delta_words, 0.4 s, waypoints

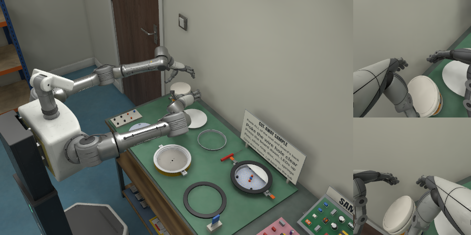R 43 1253 1637, -25 37 89, 96 0 27, 104, tips 6 -37 117, 25 138 116, 7 139 116, -11 139 112. L 22 1215 1707, 0 100 0, -93 0 -37, 104, tips 6 36 117, 25 -138 116, 7 -139 116, -11 -139 112. Base. Camera 1402, 0 66 75, 100 0 0

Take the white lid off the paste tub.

R left 5 down 20 away 15 tipnear 1t501505503i500495505m500495505r500494505 L down 16 near 2 ccw 1t500496502i500502502m500502503r500504504 B500500500
